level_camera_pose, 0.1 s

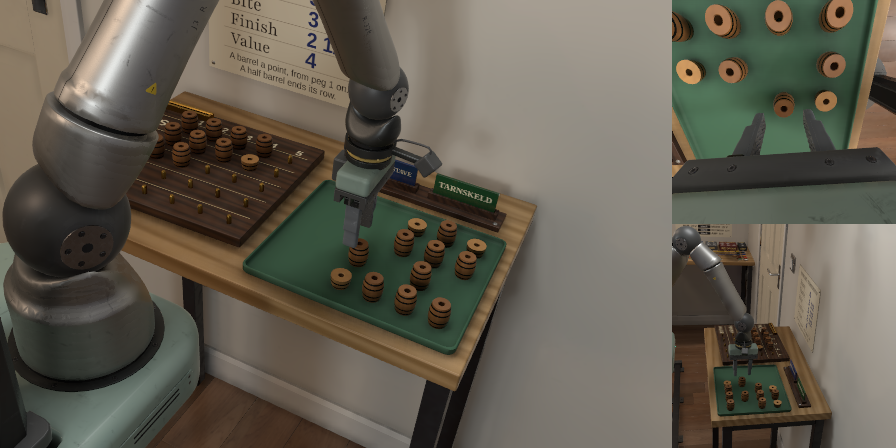R 89 600 812, 0 100 0, -41 0 -91, 46. Base. Camera 1526, 6 59 81, 100 -9 0
R522650453500600500459500409046 B500500500

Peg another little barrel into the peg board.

R523651452500600500459500409046
